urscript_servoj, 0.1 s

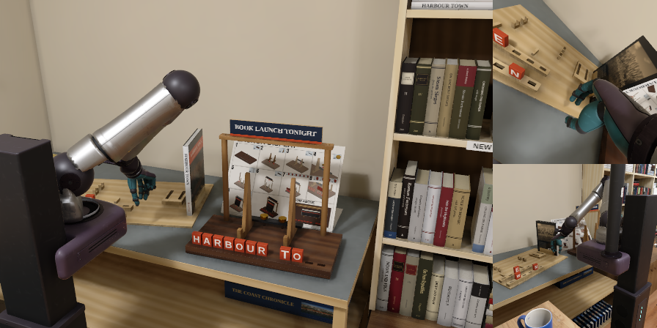R joints 48 57 63 135 48 -45 -78, 437 71 117, 1 0 -100, 99 16 1, 32, tips 15 23 124, 24 70 125, 7 70 125, -10 40 66, -21 39 60. Torso joints 795. Base. Camera -788 -826 802, 86 35 -36, 38 -93 -1
servoj([0.8403, 0.9907, 1.1041, 2.3507, 0.8316, -0.7844, -1.3580])
rq_move(170)
set_thumb([0.015, 0.023, 0.124])
set_index([0.024, 0.070, 0.125])
set_middle([0.007, 0.070, 0.125])
set_ring([-0.010, 0.040, 0.066])
set_little([-0.021, 0.039, 0.060])
set_torso([0.795])
set_base([0.000, 0.000, 0.0000])

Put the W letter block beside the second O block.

servoj([0.5961, 1.0327, 1.1345, 2.2977, 0.9151, -0.9304, -1.2788])
set_middle([0.007, 0.070, 0.126])
